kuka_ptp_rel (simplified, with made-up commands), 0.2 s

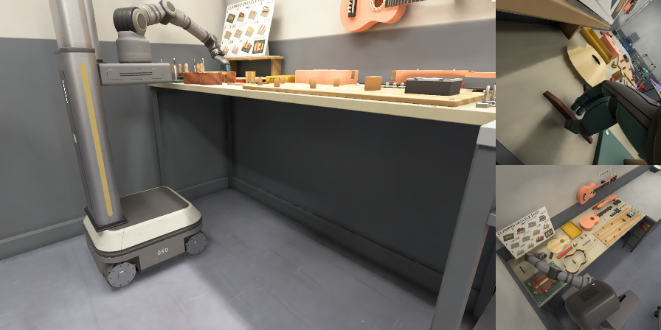R joints -37 68 -30 56 -8 72 111, 576 96 820, 0 -1 -100, 7 -100 1, 18, tips 12 24 105, 18 55 105, 3 55 105. Torso joints 527. Base. Camera -372 -1310 877, 58 75 -32, 79 -62 -1

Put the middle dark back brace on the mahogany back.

PTP_REL {A1 -0.01, A2 0.00, A3 0.00, A4 0.10, A5 0.00, A6 -0.09, A7 0.03}
GRIP(17.9)
